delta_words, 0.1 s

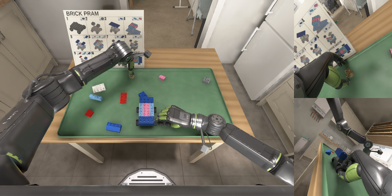R 53 561 262, -68 71 18, -68 -71 19, 4, tips 15 33 125, 15 60 125, 6 44 74, -10 40 66, -21 39 60. L -88 537 561, 0 100 0, 5 0 -100, 47, tips 15 -16 124, 24 -78 125, 6 -78 125, -10 -40 67, -22 -39 60. Base. Head 0 55. Camera 593, 0 82 57, 100 0 0

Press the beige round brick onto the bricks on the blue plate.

R right 1 down 5 tipright 1 close 4t500501499i501490497m500500500r500500500l500500500 L down 22 open 1t500500500i500501500m500500500r500500500l500500500 B500500500 E501500
